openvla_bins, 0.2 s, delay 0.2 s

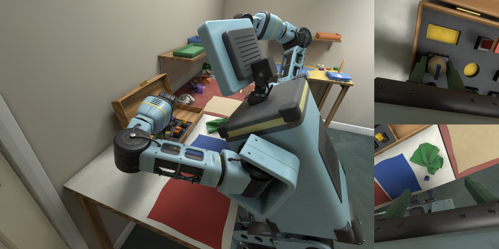R 237 -277 918, -3 84 55, 54 -45 71, 110. L -130 65 881, -22 77 60, 38 -50 78, 39. Base. Camera 1374, 3 -84 -55

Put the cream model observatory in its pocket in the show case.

128 128 128 128 128 128 255 128 128 128 128 128 128 116 128 128 128
